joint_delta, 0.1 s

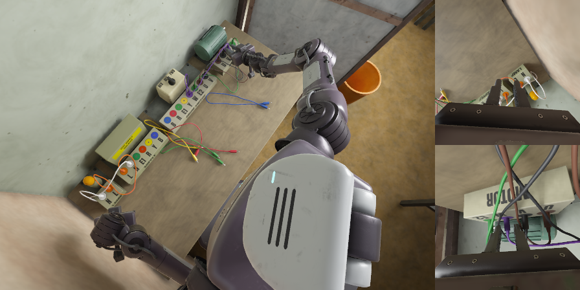R joints 40 61 -108 51 30 -10 112, 527 -609 901, 82 -25 -52, 29 96 0, 24. L joints -17 1 2 129 9 -100 -54, 387 248 1050, 21 0 -98, 68 71 15, 24. Torso joints 927. Base. Camera 173 60 1939, 11 -23 -97, -80 -59 5

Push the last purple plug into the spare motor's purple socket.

R562596460675462453448501 L499499501500500501499500 B500500500
